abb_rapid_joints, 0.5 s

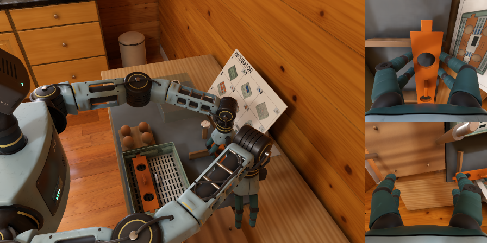R joints 97 11 -80 49 88 -103 -52, 595 -101 226, 0 0 -100, 0 100 0, 112, tips 19 -66 131, 19 66 131, -19 66 131, -19 -66 131. L joints 89 18 -105 39 -79 79 30, 633 216 55, 0 0 -100, 99 17 0, 44, tips 19 30 130, 19 -30 131, -19 -30 131, -19 30 131. Torso joints 631. Base. Camera 388 -524 925, 9 73 -68, 99 -12 0
T_ROB_R: MoveAbsJ [97.3,10.9,-79.7,48.6,87.5,-103.5,-52.0], vmax, fine, tool0;
T_ROB_R: g_MoveTo 111.7;
T_ROB_R: Set_thumb [18.6,-65.9,131.2];
T_ROB_R: Set_index [18.6,65.7,131.2];
T_ROB_R: Set_middle [-18.6,65.7,131.2];
T_ROB_R: Set_ring [-18.6,-65.7,131.2];
T_ROB_L: MoveAbsJ [89.1,17.8,-105.3,39.3,-78.6,79.4,30.3], vmax, fine, tool0;
T_ROB_L: g_MoveTo 43.9;
T_ROB_L: Set_thumb [18.7,30.3,130.1];
T_ROB_L: Set_index [18.6,-29.7,130.8];
T_ROB_L: Set_middle [-18.6,-29.8,130.7];
T_ROB_L: Set_ring [-18.6,30.2,130.8];
Set_torso [630.5];
Set_base [0.0,0.0,0.0];

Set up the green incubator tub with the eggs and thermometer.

T_ROB_R: MoveAbsJ [97.3,11.0,-79.6,48.9,87.5,-103.5,-51.8], vmax, fine, tool0;
T_ROB_L: MoveAbsJ [98.2,36.2,-106.8,78.0,-82.8,77.9,50.2], vmax, fine, tool0;
T_ROB_L: g_MoveTo 28.8;
T_ROB_L: Set_thumb [18.7,14.4,125.8];
T_ROB_L: Set_index [18.6,-3.3,122.0];
T_ROB_L: Set_middle [-18.6,-3.3,121.9];
T_ROB_L: Set_ring [-18.6,3.3,122.1];
Set_base [0.0,-0.1,0.0];
